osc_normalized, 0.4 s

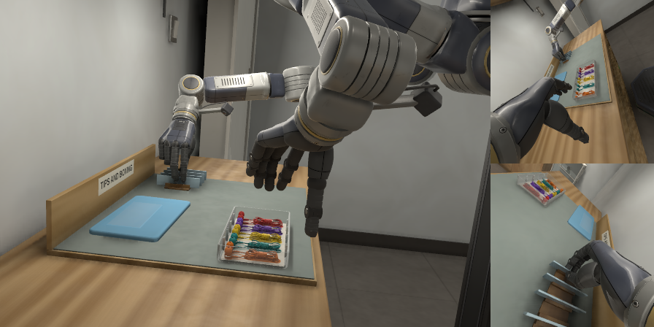R 614 -94 42, 0 10 -100, 0 100 10, 0, tips 15 40 124, 23 53 125, 5 53 125, -9 40 59, -21 39 53. L 349 393 145, 8 -18 -98, -40 89 -20, 96, tips 15 12 123, 21 -106 124, 4 -106 125, -13 -107 122, -28 -104 102. Base. Camera 359 977 313, 9 -97 -21, -99 -11 8

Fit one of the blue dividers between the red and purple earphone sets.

[-0.005, 0.004, 0.033, 0.000, 0.000, 0.000, 1.00, -0.007, -0.001, 0.001, 0.000, 0.000, 0.000, 0.000, 0.000, 0.000, -0.005, 0.009, -0.012, -0.002, 0.007, -0.011, 0.000, 0.000, 0.000, 0.000, 0.000, 0.000, -1.00, 0.000, 0.000, 0.000, 0.000, 0.000, 0.000, 0.000, 0.000, 0.000, 0.000, 0.000, 0.000, 0.000, 0.000, 0.000, 0.000, 0.000, 0.000]
